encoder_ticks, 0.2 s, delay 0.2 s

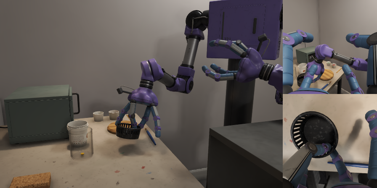R joints 11 5 102 39 -110 -137, 622 -292 74, 38 -3 -93, -92 11 -38, 0, tips 0 -8 178, 116 0 177, 0 8 178, -116 0 177. L joints 6 -3 107 135 -105 101, 480 -13 385, -3 -97 26, -70 21 69, 113, tips 0 66 179, 67 0 179, 0 -66 179, -66 0 179. Camera 1424 273 440, -81 -54 -21, -56 83 -1
2172,2102,3207,2491,791,490,0,0,-8,178,116,0,177,0,8,178,-116,0,177,2115,2018,3270,3584,856,3203,113,0,66,179,67,0,179,0,-66,179,-66,0,179

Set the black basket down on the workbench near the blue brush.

2237,2107,3129,2621,602,521,0,0,4,171,116,0,177,0,-11,166,-116,0,177,2115,2018,3270,3585,856,3202,113,0,67,179,67,0,179,0,-66,178,-67,0,179
